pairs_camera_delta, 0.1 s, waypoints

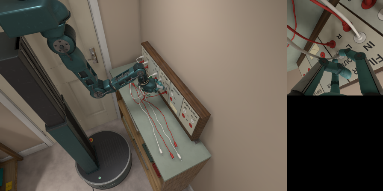R 121 -43 1119, 77 18 61, 47 -81 -36, 30, tips 0 30 106, 17 10 152, -18 10 153. Base. Camera 1864, -2 -64 -77

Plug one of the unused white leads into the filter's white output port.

position x=-14 y=+6 z=-4 rotation rx=-0.8 ry=-0.9 rz=+2.2 grip=-1 thumb thumb_x=+0 thumb_y=+0 thumb_z=-1 index index_x=+0 index_y=+0 index_z=+0 middle middle_x=+0 middle_y=+0 middle_z=+0 | base forward=+0 left=+0 turn_left=+0.0
